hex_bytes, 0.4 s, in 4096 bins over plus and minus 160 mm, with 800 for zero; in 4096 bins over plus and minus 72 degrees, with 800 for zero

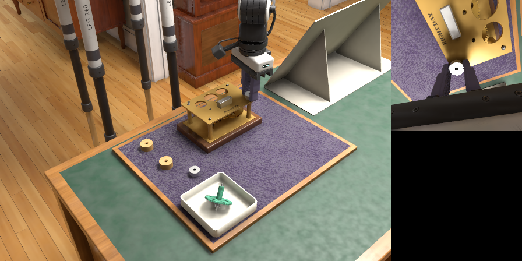R 113 586 873, 0 100 0, -48 0 88, 23. Base. Camera 697, -3 63 78, 100 4 0

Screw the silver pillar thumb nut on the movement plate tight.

7FB7FE8048007FFD5AFF8800800800
